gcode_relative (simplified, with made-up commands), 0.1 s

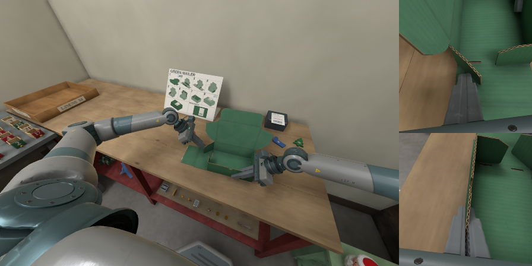R 488 31 20, -11 64 -76, 99 17 0, 3. L 574 229 31, 21 -61 -77, -95 -31 -1, 0. Base. Head 26 43. Camera 127 39 594, 65 32 -68, 44 -90 0

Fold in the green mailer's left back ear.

T1 G91 G1 X0.0 Y0.0 Z0.0 A0.0 B0.0 C0.0 S0.0
T2 G91 G1 X-0.4 Y-14.6 Z0.7 A-0.2 B0.3 C4.7 S0.0
